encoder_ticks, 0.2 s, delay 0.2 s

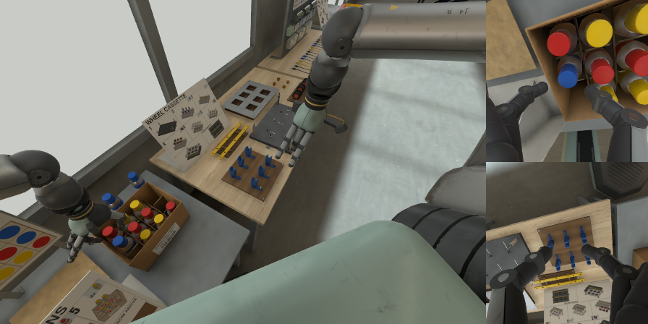R joints 134 60 -129 121 -80 18 25, 443 -338 375, 0 0 -100, -50 87 0, 37, tips 0 -28 145, 23 102 129, 0 26 147, -23 100 132. L joints 100 53 -122 113 -72 -2 -102, 437 318 198, -7 8 -99, 33 -94 -10, 47, tips 0 32 145, 23 -98 133, 0 -32 147, -23 -101 130. Torso joints 863. Base. Camera 125 -26 802, 57 -21 -79, -34 -94 0
3575,2730,578,3419,1140,2252,2331,37,0,-28,145,23,102,129,0,26,147,-23,100,132,3189,2649,663,3331,1227,2023,883,47,0,32,145,23,-98,133,0,-32,147,-23,-101,130,863,0,0,2048

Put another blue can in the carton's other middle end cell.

3577,2730,579,3420,1138,2253,2331,37,0,-28,145,23,103,129,0,26,146,-23,103,128,3175,2642,697,3234,1213,2087,1193,46,0,32,145,23,-102,129,0,-31,147,-23,-103,129,862,0,0,2048
